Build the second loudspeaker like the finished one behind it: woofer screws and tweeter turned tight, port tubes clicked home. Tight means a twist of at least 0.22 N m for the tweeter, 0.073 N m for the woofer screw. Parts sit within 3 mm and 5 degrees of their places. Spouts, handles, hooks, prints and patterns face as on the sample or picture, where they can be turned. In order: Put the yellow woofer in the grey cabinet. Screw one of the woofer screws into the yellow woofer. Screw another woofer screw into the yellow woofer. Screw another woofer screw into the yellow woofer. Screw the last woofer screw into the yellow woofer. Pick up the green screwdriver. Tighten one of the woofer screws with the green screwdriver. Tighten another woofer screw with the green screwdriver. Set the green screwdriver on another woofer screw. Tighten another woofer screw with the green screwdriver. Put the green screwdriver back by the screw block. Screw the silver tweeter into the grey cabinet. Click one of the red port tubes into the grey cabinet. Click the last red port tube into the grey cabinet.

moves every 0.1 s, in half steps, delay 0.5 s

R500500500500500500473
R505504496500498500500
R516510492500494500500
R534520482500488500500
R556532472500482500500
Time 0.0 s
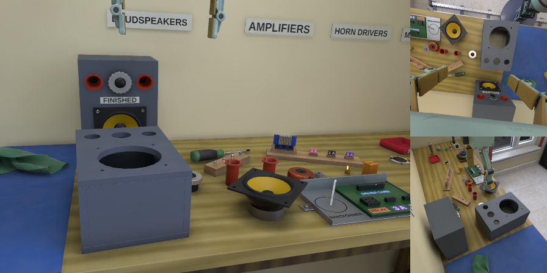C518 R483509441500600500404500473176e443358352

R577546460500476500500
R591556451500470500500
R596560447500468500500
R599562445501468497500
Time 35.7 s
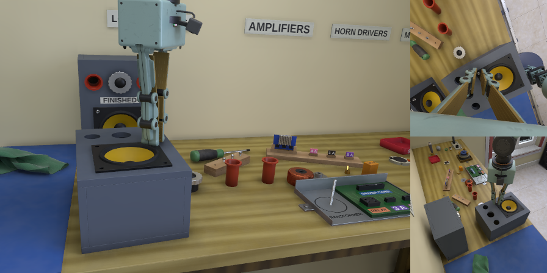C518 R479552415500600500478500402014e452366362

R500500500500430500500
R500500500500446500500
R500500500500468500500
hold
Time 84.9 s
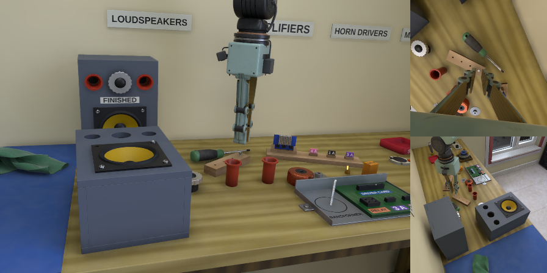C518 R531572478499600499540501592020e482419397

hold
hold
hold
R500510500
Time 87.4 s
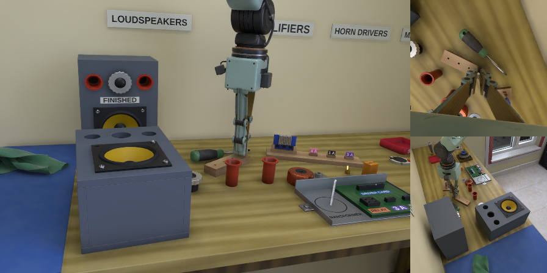C518 R531580478500600500540500591008e483423399

R494426494500494500500
R474424475500492500500
R452432455498490501500
R430438436498488501500
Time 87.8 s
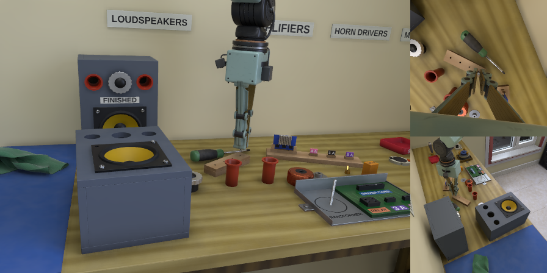C518 R531574478500600500539500592008e482420397

R420448425498486501500
R413456416496486501500
R410460415497488503500
R408466414495488504500
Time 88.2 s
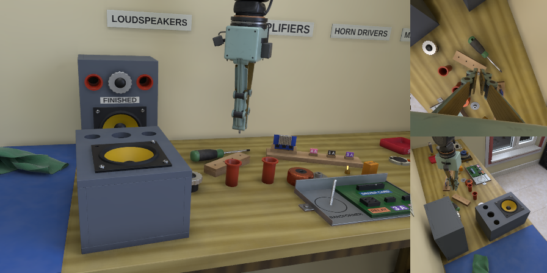C518 R527560475500600501534499594008e479409392

R407468412495488504500
R406472415495488504500
R408472414495488504500
R408474414495488504500
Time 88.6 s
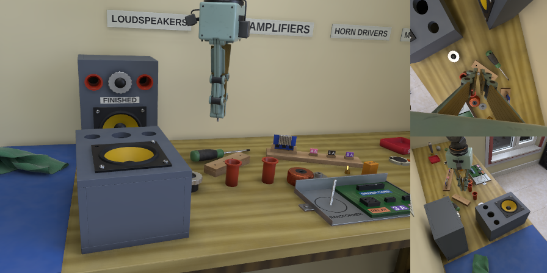C518 R510549459501600502525498597008e468389381

R406476415495490504500
R408480414494488502500
R407482412495488504500
R411488417495488504500
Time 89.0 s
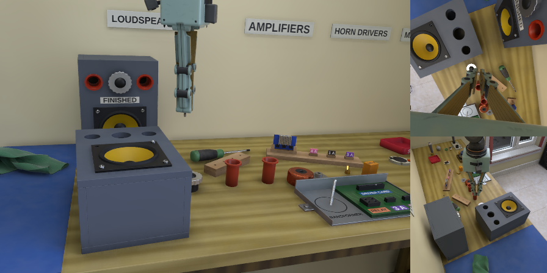C518 R490542440501600502516497599008e455372369

R421494426495488504500
R439508443495490504500
R459522462495492504500
R480542480495492504500
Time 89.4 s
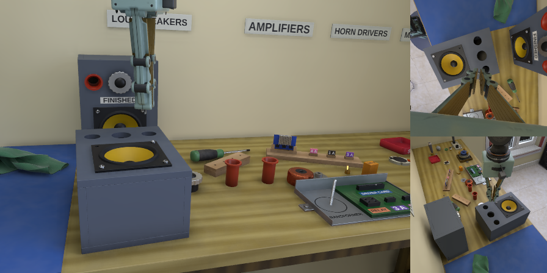C518 R471537422502600502508498600008e443360356

R494554494
R500548500497496503500
R500532500
hold
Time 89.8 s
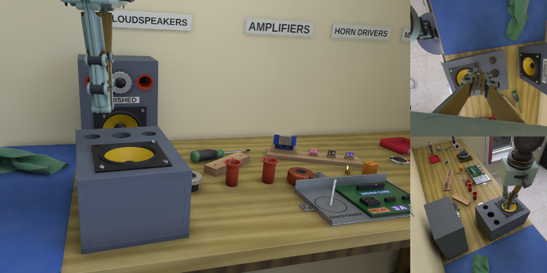C518 R456537408502600502500498600008e434353347

R500504500
hold
hold
hold
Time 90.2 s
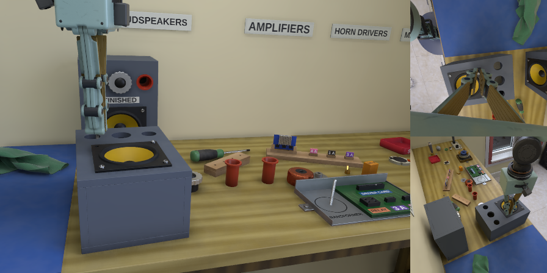C518 R454547406500600500496500600008e436357354

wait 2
R500504500
R500508500
R500512500
R499512498
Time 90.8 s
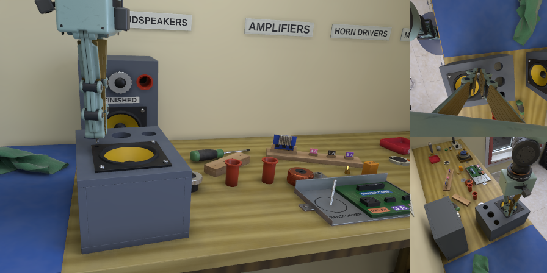C518 R454548406500600500496500600008e437358356

R500512500
R500510500
hold
R500502500
hold
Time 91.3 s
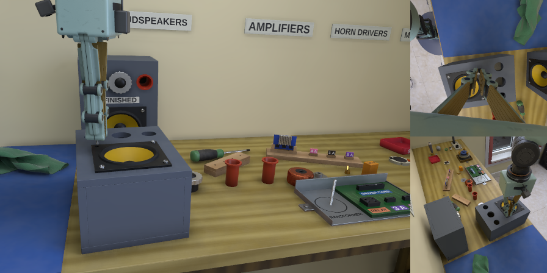C518 R454549406500600500496500600008e437359357

hold
R500502500
R500506500
R500508500
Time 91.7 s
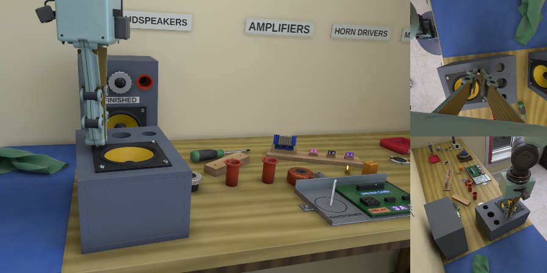C518 R454551406500600500496500600008e438360359

R500508500500504500500
R500504500500520500500
R500504500500540500500
R500504500500560500500
R500504500500574500500
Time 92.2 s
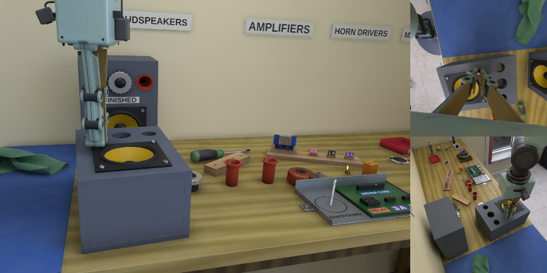C518 R454552406500600500496500600008e438360359

R500504500500570500500
R500502500500558500500
R500502500500538500500
hold
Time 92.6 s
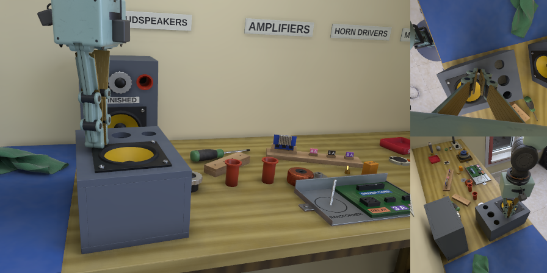C518 R454552406500600500517500599007e438361360

hold
R500502500500500500506
hold
hold
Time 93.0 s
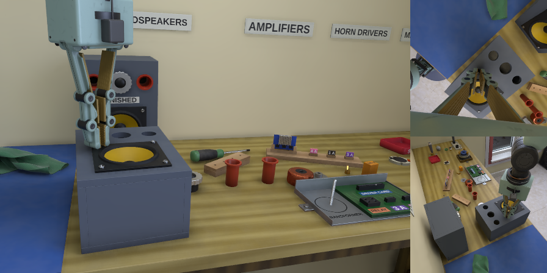C518 R454552406500600500559500581007e438361360

hold
R498502501
R491502503
R481500507
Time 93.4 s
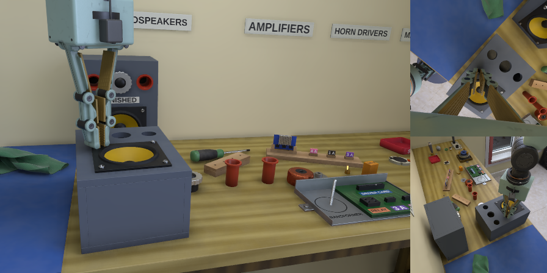C518 R454552406500600500562500579009e438361360

R488500502
R506500492
R520500480
R525500476
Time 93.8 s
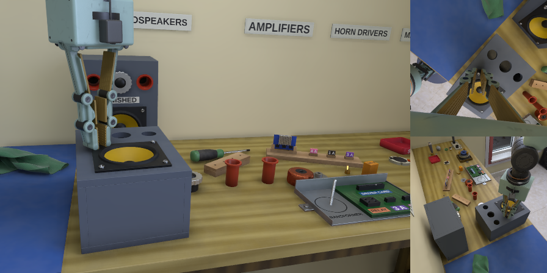C518 R454553406500600500562500578014e438361360

R522500486
R517502500
R503502514
R488500519
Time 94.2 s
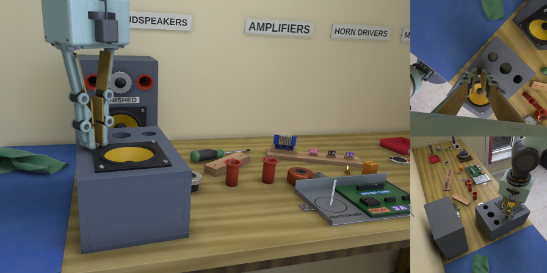C518 R453553406500600500562500579014e437361360

R478500523
R475500526
R479500514
R485502501
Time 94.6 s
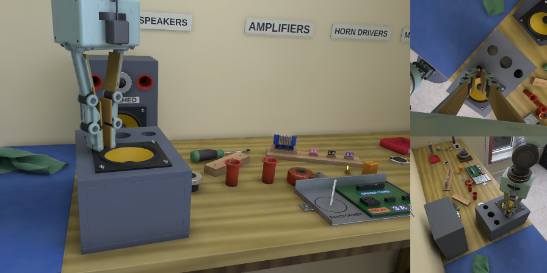C518 R457553404499600500562500578014e440361359

R498500488
R513500483
R522500479
R524500479
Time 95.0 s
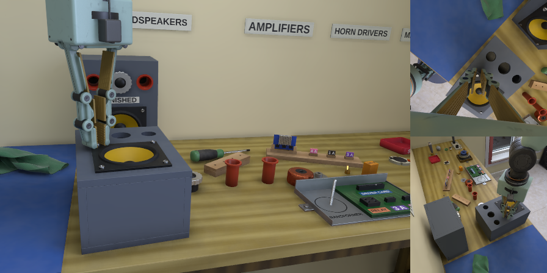C518 R453553408500600499562501578014e437361361

R519500489
R516502503
R503500514
R488500519
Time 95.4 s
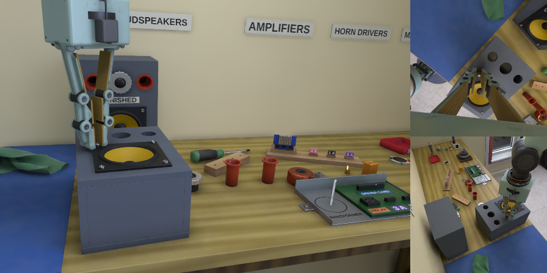C518 R453553406500600500562500579014e437361360

R478500523
R477502525
R479500514
R484502502
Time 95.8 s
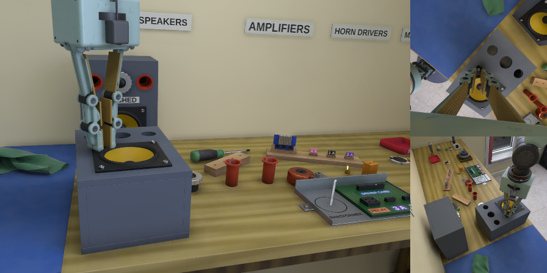C518 R457553404499600500562500578014e440361359

R496502489
R513500483
R522500479
R526500478
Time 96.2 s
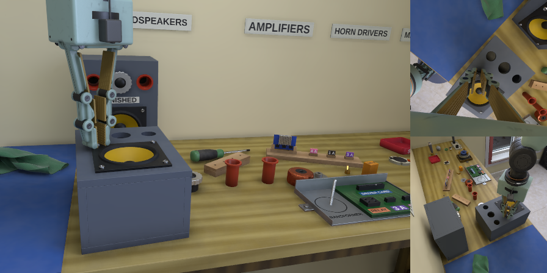C518 R453552408500600499562501579014e437361361

R519500489
R516502503
R501502515
R488500519
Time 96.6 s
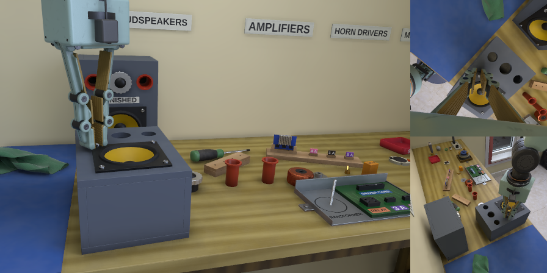C518 R453553406500600500562500579014e437361360

R478502523
R477502525
R480502516
R484502502
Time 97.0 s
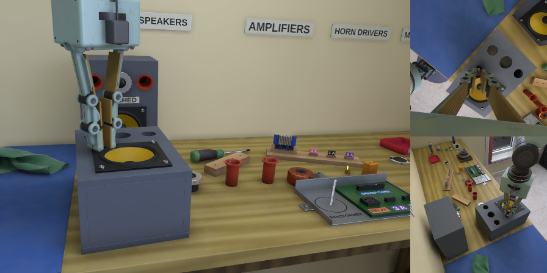C518 R457553404499600500562500578014e440360358

R496500489
R510500481
R522500479
R524502479
